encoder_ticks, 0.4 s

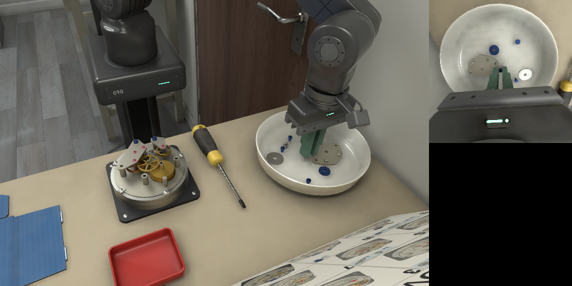R joints -30 53 68 0 59 28, 610 242 29, 0 0 -100, 4 -100 0, 8. Torso joints 460. Camera 975 -101 485, -68 27 -69, 36 93 1
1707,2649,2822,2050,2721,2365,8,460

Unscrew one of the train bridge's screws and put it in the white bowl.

1707,2649,2821,2049,2722,2365,23,460
